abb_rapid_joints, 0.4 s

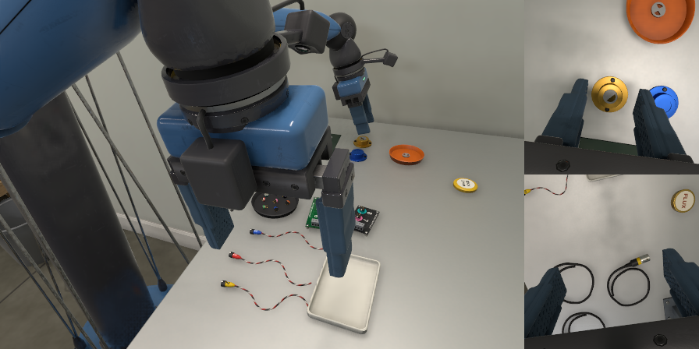R joints -12 9 107 5 -110 98, 486 -110 263, 8 11 -99, 99 11 9, 94. L joints 49 2 76 14 -64 134, 382 494 56, 33 5 -94, 14 -99 0, 46. Torso joints 845. Base. Camera 597 -280 469, -46 68 -57, 85 51 -8
T_ROB_R: MoveAbsJ [-11.9,9.3,107.1,5.3,-110.3,97.6], vmax, fine, tool0;
T_ROB_R: g_MoveTo 94.0;
T_ROB_L: MoveAbsJ [49.5,1.8,76.5,14.0,-64.1,134.1], vmax, fine, tool0;
T_ROB_L: g_MoveTo 45.6;
Set_torso [845.0];
Set_base [0.0,0.0,0.0];

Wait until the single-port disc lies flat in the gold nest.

T_ROB_R: MoveAbsJ [-12.0,9.4,107.0,5.3,-110.3,97.6], vmax, fine, tool0;
T_ROB_L: MoveAbsJ [59.3,-7.9,91.6,26.3,-65.5,121.7], vmax, fine, tool0;
Set_base [-0.2,0.1,0.0];
